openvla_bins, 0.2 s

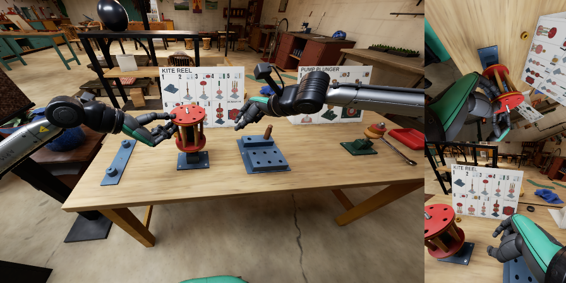R 85 -59 467, -54 58 61, 9 -68 73, 12, tips 16 28 125, 16 66 125, 6 43 74, -10 41 66, -21 40 60. L -119 -64 425, 82 -40 42, -3 -75 -66, 5, tips 14 -37 124, 23 -56 125, 6 -58 125, -10 -43 56, -22 -42 51. Base. Head -5 32. Camera 1248, 2 -74 -68

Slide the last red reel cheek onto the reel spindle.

128 128 128 128 128 128 30 128 128 128 128 128 128 128 128 128 128 128 128 128 128 128 128 126 126 128 128 128 0 128 128 128 128 128 128 128 128 128 128 128 128 128 128 128 128 128 128 128 128
